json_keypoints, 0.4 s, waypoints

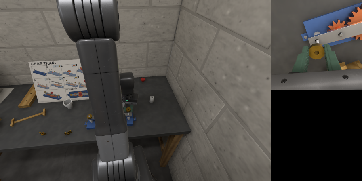R 370 -110 109, 0 -1 -100, 38 92 0, 28. Base. Camera -90 -23 705, 70 -20 -69, -27 -96 0
{"arm": {"points": [369.5, -108.9, 229.2, 360.4, -131.8, 109.3, 378.8, -87.3, 109.1]}, "base": [0.0, 0.0, 0.000]}

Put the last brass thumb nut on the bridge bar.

{"arm": {"points": [367.6, -108.6, 222.3, 364.4, -117.7, 102.3, 371.2, -98.8, 102.4]}, "base": [0.0, 0.1, 0.000]}
